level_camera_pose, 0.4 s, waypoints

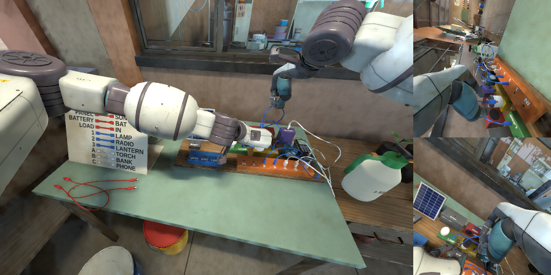R 241 265 473, 0 100 0, 14 0 99, 0, tips 24 49 134, 28 65 136, 9 56 79. L 202 426 463, 22 69 69, -97 11 19, 12, tips 22 -35 153, 23 -81 155, 8 -54 93. Base. Camera 586, 0 66 75, 100 0 0
R560566368500600500514500599000t500500500i500500500m500500500 L551606366522569569403511519012t500500500i500500500m500500500 B500500500

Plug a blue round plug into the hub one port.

Rt501505497i501495497 L551609368521568570402511519012
